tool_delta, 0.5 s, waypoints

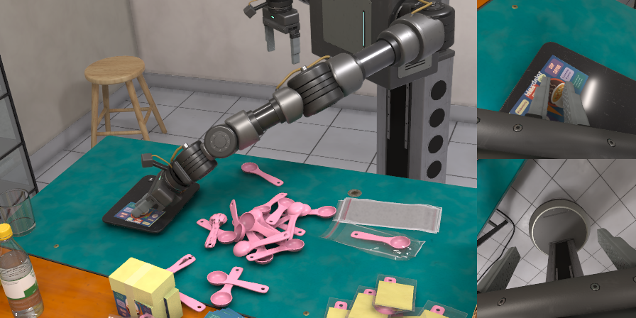R 53 719 1786, 0 100 0, -50 0 86, 110. L -327 927 1395, -76 64 13, 17 0 99, 19. Camera 962, -5 50 86, 100 9 0

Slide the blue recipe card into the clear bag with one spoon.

R500500500 L498500500
